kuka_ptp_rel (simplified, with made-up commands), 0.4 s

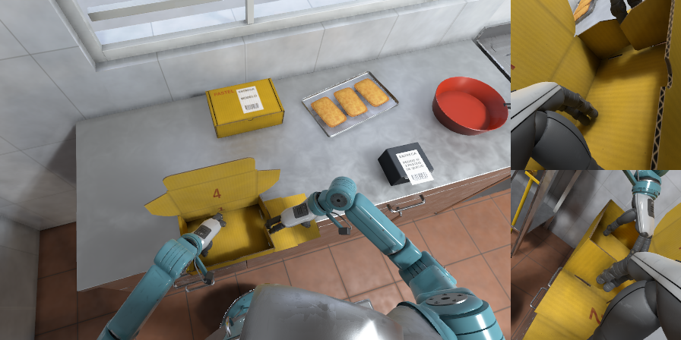R joints 13 31 -25 115 65 -81 -47, 335 -129 935, -2 6 -100, 11 99 6, 96, tips 15 -12 123, 21 107 124, 4 106 126. L joints 14 33 -41 121 26 -67 10, 366 101 916, 2 -1 -100, -75 66 -2, 88, tips 15 5 124, 21 -98 125, 4 -98 125. Torso joints 419. Base. Camera 147 39 1777, 43 -13 -89, -26 -97 1

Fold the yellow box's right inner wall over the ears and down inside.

R: PTP_REL {A1 -21.62, A2 9.23, A3 19.50, A4 5.56, A5 18.11, A6 11.49, A7 -13.39}
R: GRIP(95.5)
R: SET_index({index_x -0.1, index_y -0.1, index_z 1.0})
L: PTP_REL {A1 0.07, A2 0.02, A3 0.04, A4 0.00, A5 0.11, A6 -0.05, A7 -0.02}
L: GRIP(92.0)
